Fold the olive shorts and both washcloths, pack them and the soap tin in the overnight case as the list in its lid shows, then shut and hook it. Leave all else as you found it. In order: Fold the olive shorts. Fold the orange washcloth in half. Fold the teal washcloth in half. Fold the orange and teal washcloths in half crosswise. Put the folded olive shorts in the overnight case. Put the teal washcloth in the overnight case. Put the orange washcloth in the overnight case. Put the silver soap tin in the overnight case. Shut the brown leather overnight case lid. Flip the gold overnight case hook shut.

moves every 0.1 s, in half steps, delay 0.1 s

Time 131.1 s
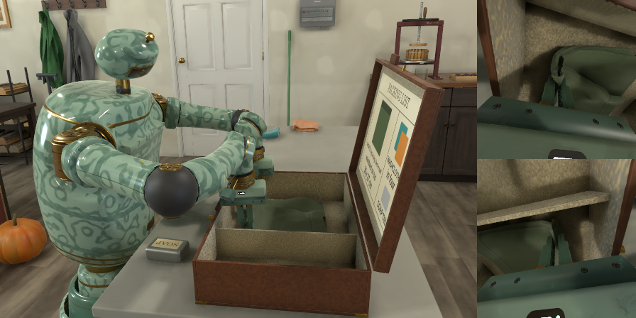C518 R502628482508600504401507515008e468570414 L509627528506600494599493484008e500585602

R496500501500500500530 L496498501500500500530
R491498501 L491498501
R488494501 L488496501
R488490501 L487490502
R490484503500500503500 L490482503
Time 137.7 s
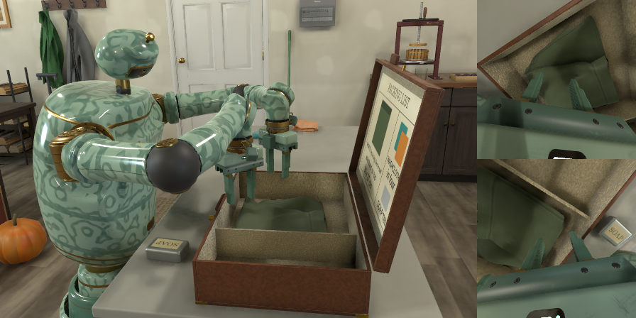C518 R498607482500600500419500442050e469561416 L526606529500600500559500419050e503562597

R491492494500464500500 L526494508500536500500
R489494495498466501500 L526494506500536500500
R488494494500464500500e498514497 L526494506500536500500
R488494494500464500500e496516495 L526492508500536500500
R489494495500466500500 L526494508500534500500
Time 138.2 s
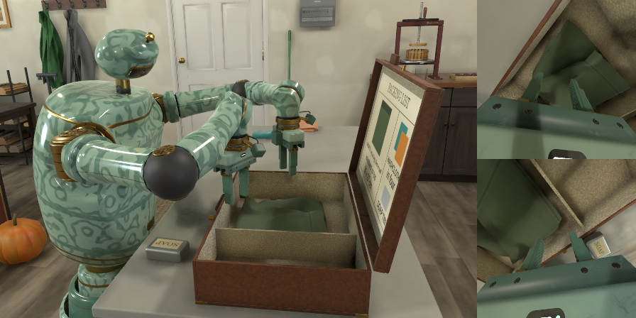C518 R495605480500600500443500418050e468564414 L534605531500600500528500404050e503558596

R489494495500464500500 L525494507500534500500
R489496495500464500500 L526494508499536498500
R488496494500464500500 L526494508500536497500
R491494494499468498500 L522494506502532499500
R492494496500474500500 L519494506500526500500
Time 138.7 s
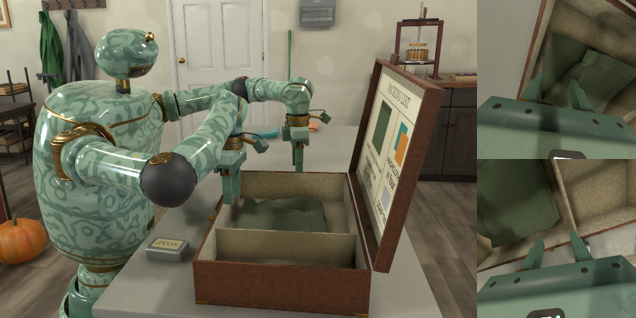C518 R493604479500600500473500404050e467566413 L541604533500600500496500400050e502555594

R493496498500480500500 L515496504500520500500
R494498499500486500500 L510496503500514500500
R496498498498492501500 L504498502500508500500
hold
R498498501500500500500
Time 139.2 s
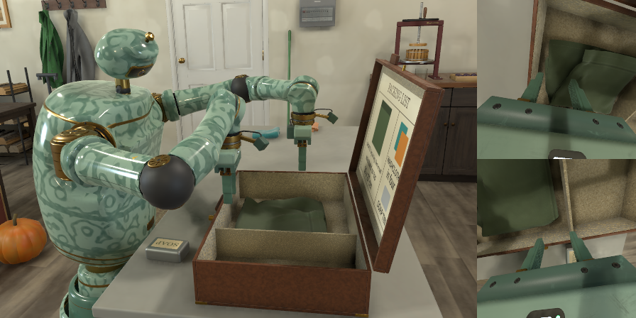C518 R492603478500600500485500401050e467566413 L543603534500600500484500401050e502554593

hold
hold
B500502500
B500506500
L498498501 B500510500
B500515500
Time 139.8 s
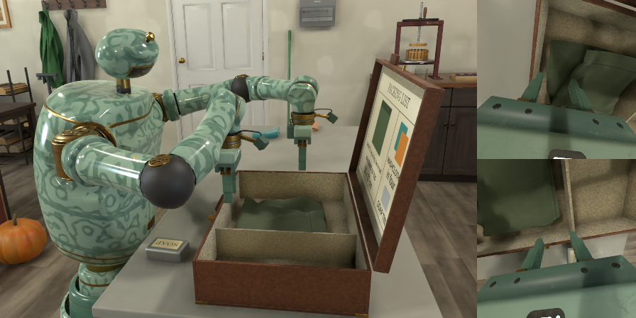C518 R492603480500600500485500401050e467566415 L543603536500600500484500401050e503554595

B500520500
B500524500
B500528500
B500532500
B500536500
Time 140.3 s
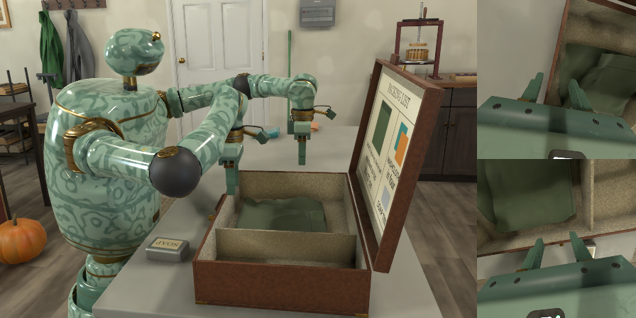C518 R494603494500600500485500401050e469566429 L545603550500600500484500401050e505554609

B500540500
B500544500
B500547500
B500550500
B499554500
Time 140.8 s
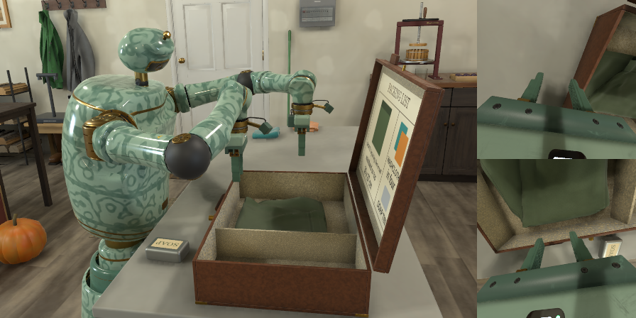C518 R497603518500600500485500401050e473566453 L549603574500600500484500401050e508554633

B499557500
B500559500
B500561500
B500564500
B500566500
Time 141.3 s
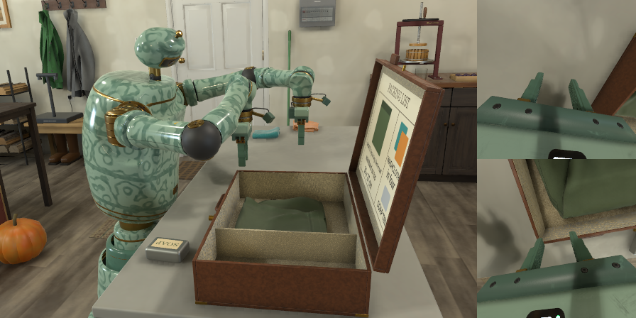C518 R502603551500600500485500401050e477566485 L553603606500600500484500401050e512554666

B500568500
B500569500
B500570500
B500572499
B500573499
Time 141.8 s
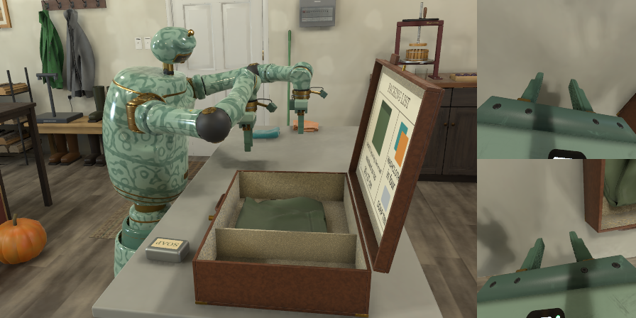C518 R507603588500600500484500401050e482566523 L558603644500600500484500401050e518554703

B499573500
B499572500
B500572500
R500500500 B500572500
B500572500
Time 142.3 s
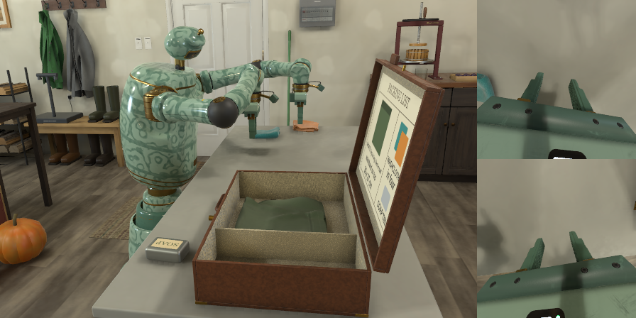C518 R512603627500600500484500401050e487566562 L564603683500600500484500401050e523554742

B500571500
B500568500
B500567500
B500566500
B499564500
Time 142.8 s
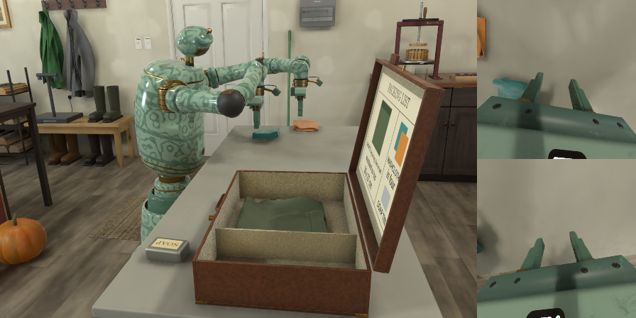C518 R518603665500600500484500401050e493566599 L569603720500600500484500401050e528554779

B499561500
B500559500
B500556500
B500553500
B500550500
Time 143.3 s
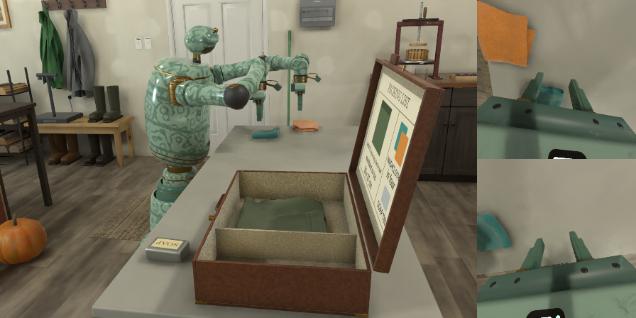C518 R522603696500600500484500401050e497566630 L573603752500600500484500401050e533554811

B500547500
B500543500
B500539500
B500536500
B500532500
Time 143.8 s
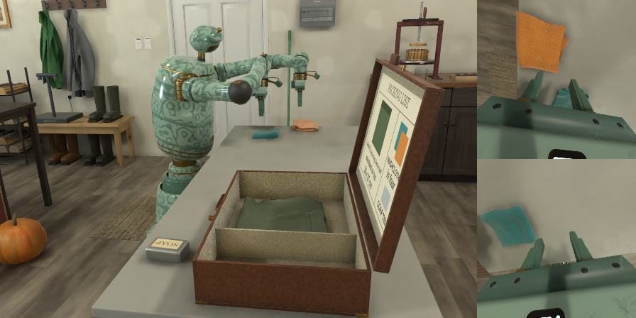C518 R525603719500600500484500401050e500566653 L576603774500600500484500401050e536554833

B500527500
B500523500
B500519500
B500514500
B500510500
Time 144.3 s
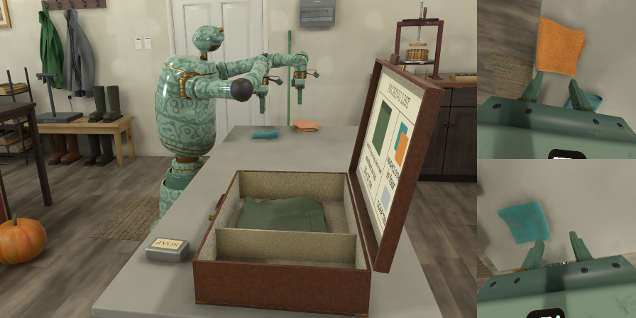C518 R527603730500600500484500401050e502566665 L578603786500600500484500401050e537554845

B500506500
hold
hold
hold
R500514507504500499492 L505514506497500500492
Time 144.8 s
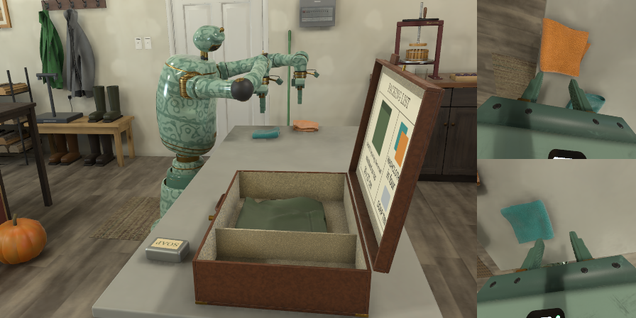C518 R527603732500600500484500401050e502566666 L578603787500600500484500401050e538554847

R502532513509498499500 L511530512494500502500
R507552520513498498500 L517548520491500501500
R508566524518498497500 L522562523488500501500
R507572527519496496500 L524568527488500501500
R509570526518496494500 L523566525488500501500
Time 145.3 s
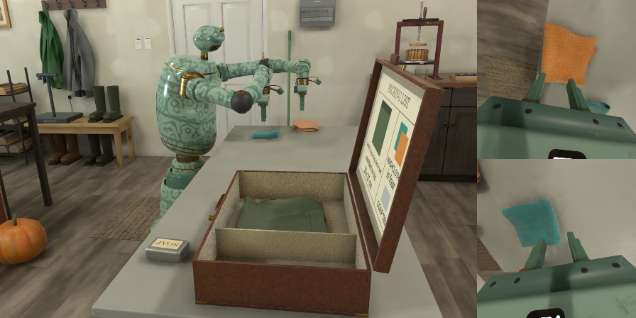C518 R529618737501599513487513402042e500583666 L584617792498600492484492402042e538564852

R507566520515498497500 L517562520490500500500
R505558514510500497500 L511554512493498500500
R500544507 L505542506
R498532501e486534505 L500532503
R498526501 L498528501
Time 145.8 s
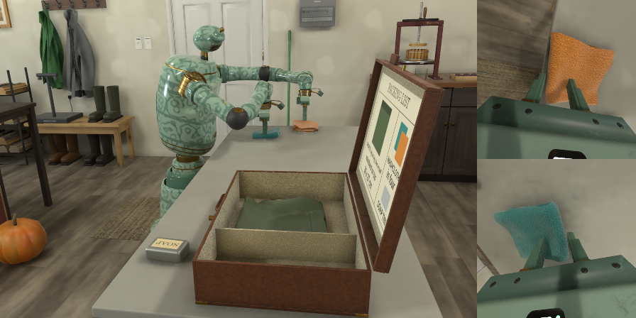C518 R530632740503598520488521403042e495598668 L587631795498599486485486402042e538573855

R500526500 L497528500
R500524500 L499524498
R497520500 L498518501
R498510501 L498510501
hold
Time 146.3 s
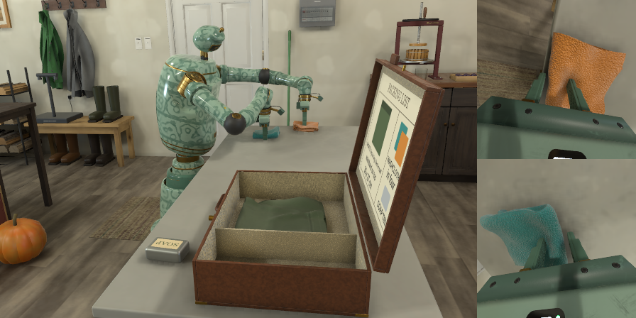C518 R530638740503598520488521403042e493602668 L587636795498599486485486402042e537576854

hold
hold
R499502498500498500491 L500504500500502500491
hold
L498504501503500500491
hold
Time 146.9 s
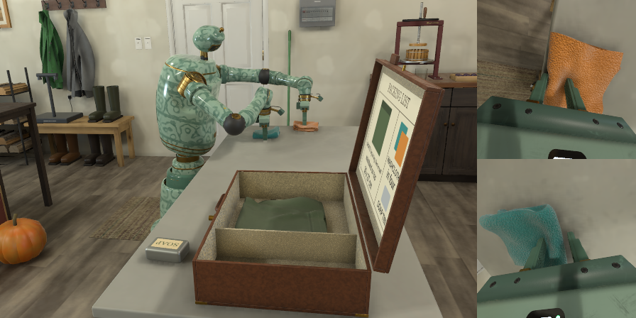C518 R530638740504598521489521403042e493602668 L587636795498599486484486402026e537576854

L500504503502500499491
L500504503500500500500
R500502500498500501491 L500506503501500502492
hold
R499502498498500501491 L498506501503500500494
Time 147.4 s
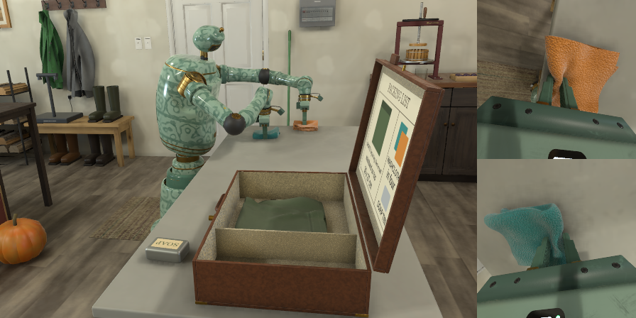C518 R530638740503598521489521403025e493602668 L587635795498599486484486402014e537576854

hold
R500504500500500500492
hold
R502506499498500501495 L501506502500500500495
hold
